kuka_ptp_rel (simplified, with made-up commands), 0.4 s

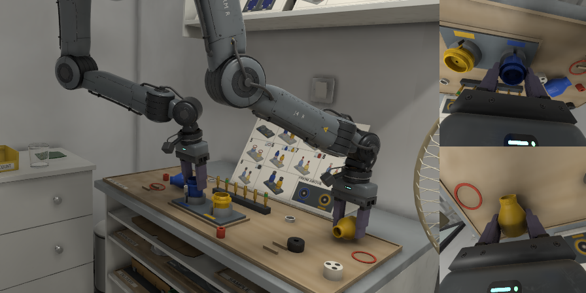R joints 10 3 19 63 0 -73 -13, 441 -391 37, -1 0 -100, 12 99 0, 53. L joints 0 14 -63 93 11 -76 52, 266 -3 82, 17 0 -98, 2 100 0, 53. Torso joints 706. Base. Camera -390 -792 398, 67 71 -20, 73 -68 6

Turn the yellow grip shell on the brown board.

R: PTP_REL {A1 0.03, A2 0.02, A3 -0.01, A4 -0.12, A5 0.06, A6 0.12, A7 0.04}
R: GRIP(63.6)
L: PTP_REL {A1 -0.71, A2 -1.23, A3 1.92, A4 -1.25, A5 -1.02, A6 0.07, A7 -0.51}
L: GRIP(43.6)
